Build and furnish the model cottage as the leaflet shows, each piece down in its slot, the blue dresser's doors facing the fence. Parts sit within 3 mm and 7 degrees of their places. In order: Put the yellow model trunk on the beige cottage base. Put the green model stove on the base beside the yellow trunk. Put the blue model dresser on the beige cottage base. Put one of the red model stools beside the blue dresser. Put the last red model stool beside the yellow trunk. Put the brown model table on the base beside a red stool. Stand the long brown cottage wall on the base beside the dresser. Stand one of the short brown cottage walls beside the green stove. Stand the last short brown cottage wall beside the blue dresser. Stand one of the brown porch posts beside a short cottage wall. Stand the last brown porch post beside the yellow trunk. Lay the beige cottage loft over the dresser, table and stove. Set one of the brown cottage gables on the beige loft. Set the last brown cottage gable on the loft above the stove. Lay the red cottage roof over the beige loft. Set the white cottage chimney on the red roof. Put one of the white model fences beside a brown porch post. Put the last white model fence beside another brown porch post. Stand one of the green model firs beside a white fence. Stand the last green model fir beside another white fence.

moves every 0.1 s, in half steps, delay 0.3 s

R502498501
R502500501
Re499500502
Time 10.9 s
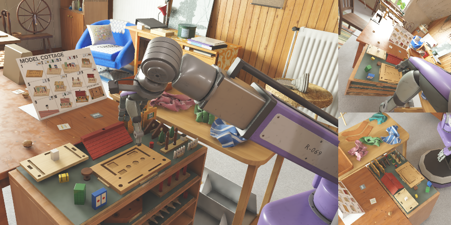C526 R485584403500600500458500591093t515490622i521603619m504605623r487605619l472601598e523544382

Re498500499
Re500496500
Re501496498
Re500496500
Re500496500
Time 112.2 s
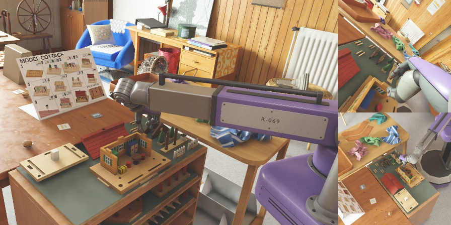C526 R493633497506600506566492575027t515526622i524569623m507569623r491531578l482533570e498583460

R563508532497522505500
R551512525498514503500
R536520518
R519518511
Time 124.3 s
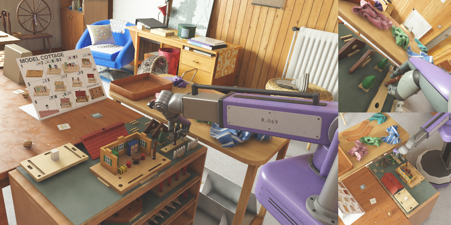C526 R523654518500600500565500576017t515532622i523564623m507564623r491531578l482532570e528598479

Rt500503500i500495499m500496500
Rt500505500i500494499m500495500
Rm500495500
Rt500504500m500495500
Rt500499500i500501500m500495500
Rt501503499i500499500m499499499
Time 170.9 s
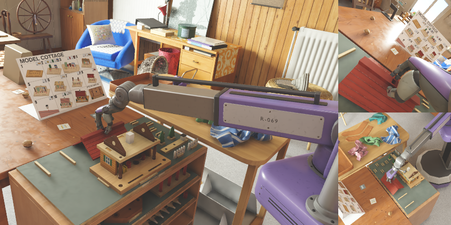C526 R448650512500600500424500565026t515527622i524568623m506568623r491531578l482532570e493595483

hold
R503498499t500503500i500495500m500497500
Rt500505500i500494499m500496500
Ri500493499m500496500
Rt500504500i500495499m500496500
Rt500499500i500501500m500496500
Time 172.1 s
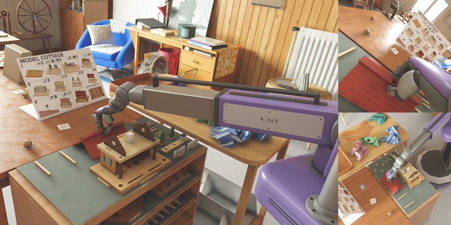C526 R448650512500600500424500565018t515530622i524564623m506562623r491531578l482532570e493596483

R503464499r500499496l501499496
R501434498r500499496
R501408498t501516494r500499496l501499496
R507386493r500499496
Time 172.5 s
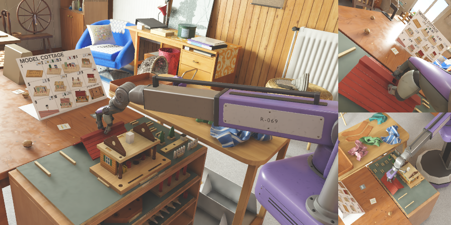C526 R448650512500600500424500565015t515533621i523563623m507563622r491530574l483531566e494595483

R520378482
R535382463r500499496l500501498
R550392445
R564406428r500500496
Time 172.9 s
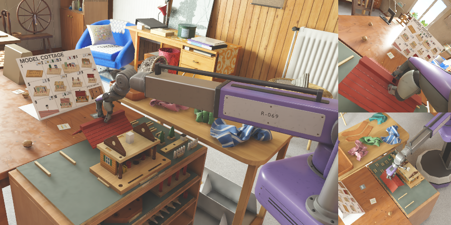C526 R449634511500600500424500565015t515533621i524563623m506563622r492529570l484530561e494581483

R575420420l500501499
R581432415
R584442410r500500497
R578472415
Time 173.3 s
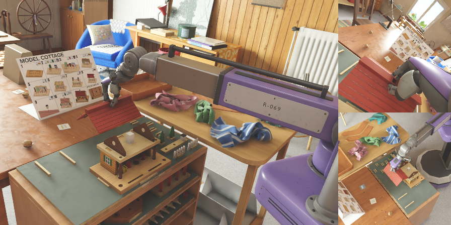C526 R457613502500600500424500565015t515533621i524563623m506563622r492528567l483530558e503563473

R568512426
R548550448
R525568474
R509566494
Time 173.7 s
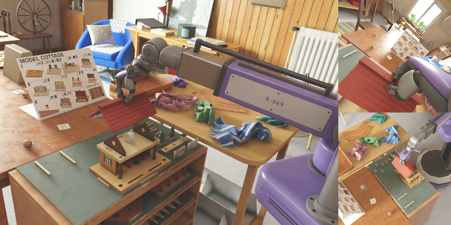C526 R473602485499600501424499565015t515533621i524563623m506563622r492528565l483531557e519555458

R503554499
R503534499
hold
R503502499
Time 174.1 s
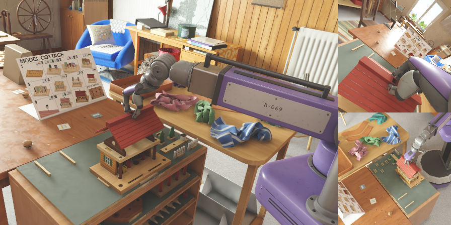C526 R479614478500600500424500565015t515533621i524563623m506563622r492528565l483531557e525565451

hold
hold
hold
hold
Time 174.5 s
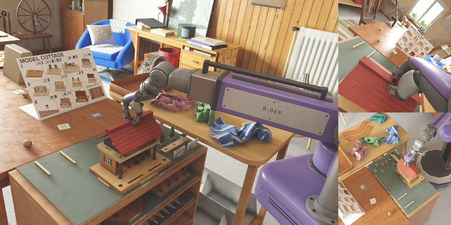C526 R479618478500600500424500565015t515533621i524563623m506563622r492528565l483531557e525568451

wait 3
R502500501499502502500
R502504501499502504500
R502508501
R502508501499500504500
R502508501
R502508501
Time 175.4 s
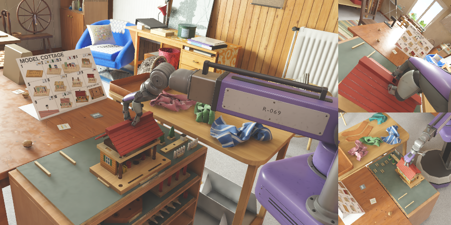C526 R479619478498600500424499566015t515533621i524563623m506563622r492528565l483531557e526569452

R502506501
R502506501
R503506499
R503506499
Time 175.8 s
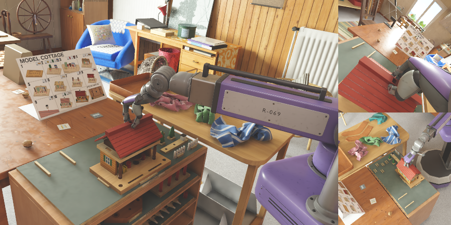C526 R479622478497600499424498566015t515533621i524563623m506563622r492528565l483531557e526571452

hold
hold
hold
Rt502516494i498490497l501500500
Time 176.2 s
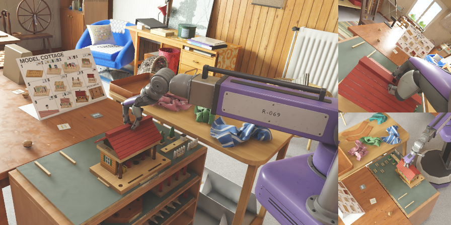C526 R479623478497600499424498566015t515533621i524563623m506563622r492528565l483531557e526573452

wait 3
R503500499t501508498i499495499m500495499
Rt499500500i501500500m500501500r500500501
R500498500t500499500i500501500r500500501
R500498500r499500500
Rt500500499i500501500m500501500r500500499
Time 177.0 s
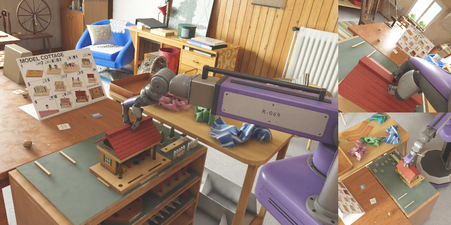C526 R479623478497600499424498566016t515532622i523563623m506563623r492528564l483531556e526573452

Rt500499500i500501500
Rt501497500i500503500m500504500
Rt501497500m500503500
Rr500500501l500500502
Ri500501500r500500504l499500506
Rt500499500i500501500m500501500r499502509l500499507
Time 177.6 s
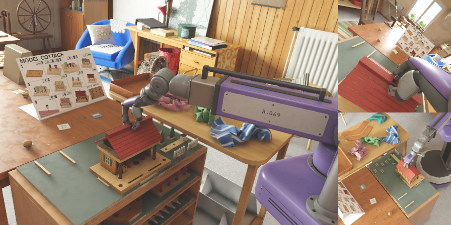C526 R478623478497600499424498566021t515529622i524565623m506565623r492528565l483531557e526573452

Ri500501500l499501507
Ri500501500r499501505l500500503
Rr500502505l500502507
R503486499r500501504l500501506
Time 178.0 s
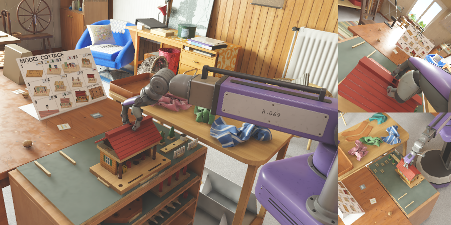C526 R478623478497600499424498566025t516527622i524567623m506568623r492529569l483531561e526573452

R503466499
R513444509
R528432527
R552446548
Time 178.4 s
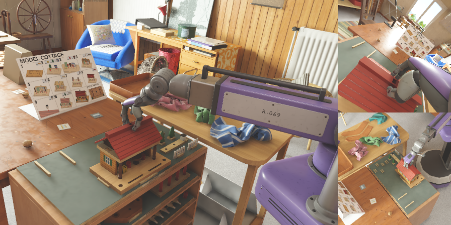C526 R478623478497600499425498566026t515527622i524568623m506568623r492531577l482532568e526572452

R574474568
R589502583499500497500
R592512588
R592516585
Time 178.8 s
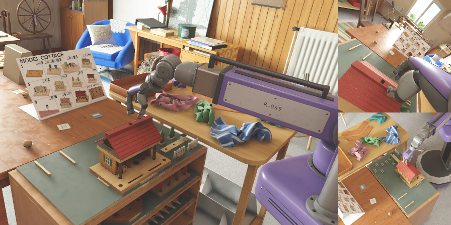C526 R483612483497600499425498566026t515527622i524568623m506569623r491531578l482532570e531563455

R593516586501500498500
R592516585
R593514586502500497500
R592520585
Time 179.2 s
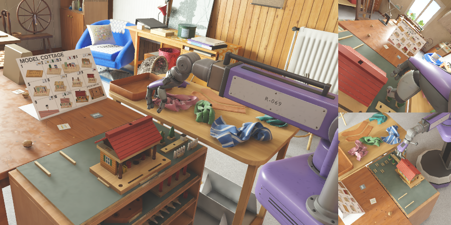C526 R501613499498600499424499565026t515527622i524568623m506569623r491531578l482532570e545565469

R589528583
R581548576501500498500
R567572561
R546592542
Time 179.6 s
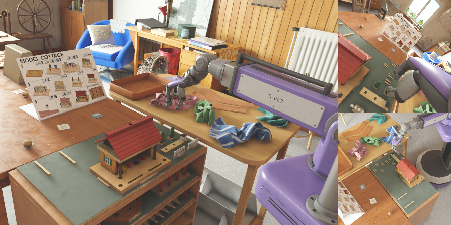C526 R519617516499600499424500565026t515527622i524568623m506569623r491531578l482532570e559567482

R524600519
R508594506
R503582499
R503566499
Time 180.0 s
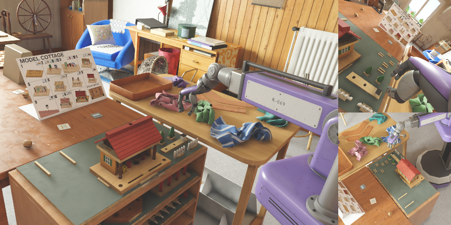C526 R532630529499600499424500565026t515527622i524568623m506569623r491531578l482532570e570578493

R501552498
R501532498
R501514498
hold
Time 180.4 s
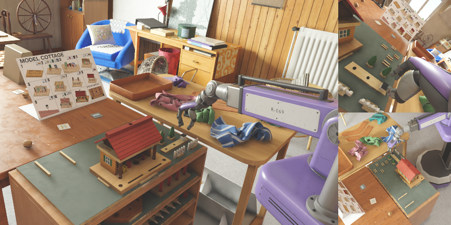C526 R533648530500600499424500565026t515527622i524568623m506569623r491531578l482532570e570592494

hold
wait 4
R502504501
R502510501
R502522501
